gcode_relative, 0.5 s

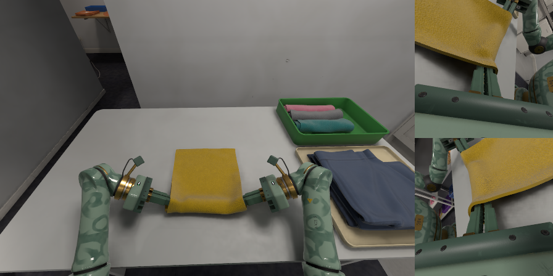R 405 -103 39, -11 89 -44, 84 -16 -52, 5. L 407 110 36, -8 -89 -45, -85 -18 50, 4. Base. Head 0 45. Camera 192 0 523, 71 0 -71, 0 -100 0

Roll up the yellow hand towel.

T1 G91 G1 X19.0 Y0.3 Z-8.6 A-0.8 B-4.8 C1.8 S6.8
T2 G91 G1 X19.5 Y0.1 Z-7.7 A0.8 B-4.6 C-1.6 S0.0
